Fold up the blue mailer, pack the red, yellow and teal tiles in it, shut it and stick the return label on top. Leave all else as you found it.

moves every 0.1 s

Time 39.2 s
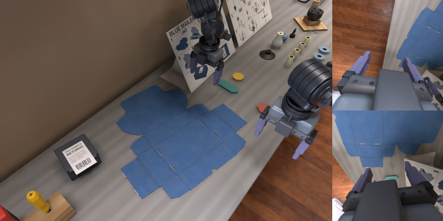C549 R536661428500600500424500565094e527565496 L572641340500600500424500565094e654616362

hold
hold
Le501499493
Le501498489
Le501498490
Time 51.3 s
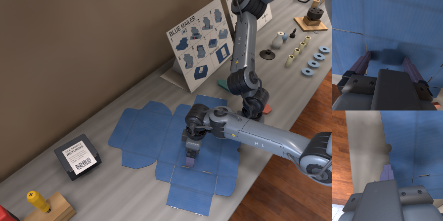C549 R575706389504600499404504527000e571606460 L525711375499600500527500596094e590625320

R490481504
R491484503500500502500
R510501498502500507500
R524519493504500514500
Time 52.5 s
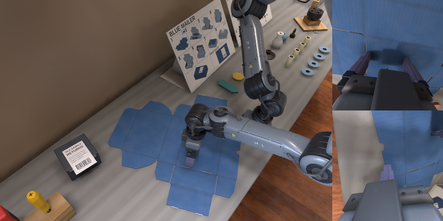C549 R572704390475597507407474526000e571606457 L525711375499600500527500596094e590625320

R486481504
R482484506
R478488507
R475494508e491491505
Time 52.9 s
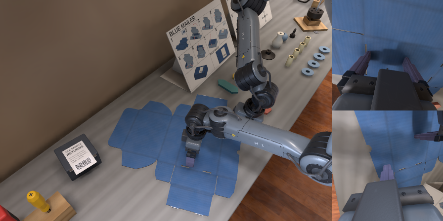C549 R564698392475597507407474527000e571605462 L525711375499600500527500596094e590625320

R474500508e488489502
R474505507e489490501
R477511507e490492500
R480516506500501500500e492494498
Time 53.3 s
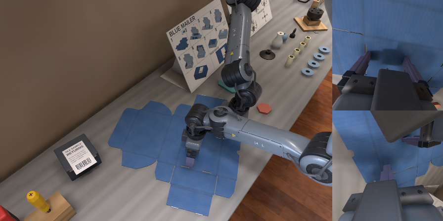C549 R551701396475597507407474527000e566600463 L525711375499600500527500596094e590625320

R485517505498507500500e498499498
R489517503496513501500
R495515503496515501500
R498511501496515501500
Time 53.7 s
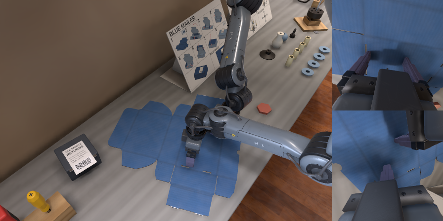C549 R546708398475597507414475545000e567601462 L525711375499600500527500596094e590625320

R500507501496515501500
R502501500496516502500
R512488500496515501500
R521477501496515501500e517504516
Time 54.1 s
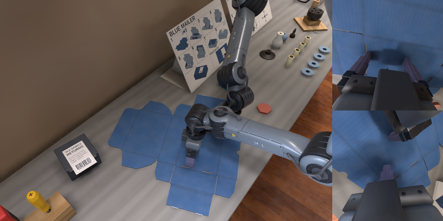C549 R549705398475597507427477565000e573604465 L525711375499600500527500596094e590625320

R527478504496515501500
R530484506496515501500
R534493511496515501500
R535500515496515501500
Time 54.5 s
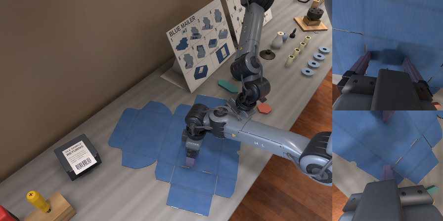C549 R560699401475597507443479579000e582606473 L525711375499600500527500596094e590625320

R533503520497515501500
R529505524497514501500e505487522
R527507528496514501500e500483522
R523507528496514501500e501484520
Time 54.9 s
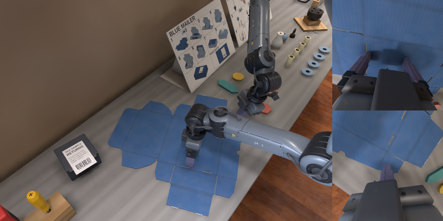C549 R573702413475597507465484592000e586601483 L525711375499600500527500596094e590625320

R515504517497509501500
R506501505
hold
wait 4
R502501499
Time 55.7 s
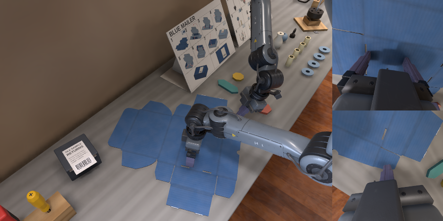C549 R575702415475596507470485594000e586598486 L525711375499600500527500596094e590625320

hold
hold
hold
R502486500501492497500
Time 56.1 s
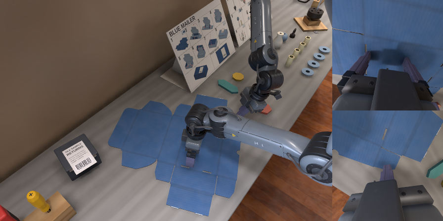C549 R575702415475596507470485594000e586598486 L525711375499600500527500596094e590625320

R503474498501485495500
R503475494501482494500
R504482488500482494500e501503498
R504493480500482494500e493509486
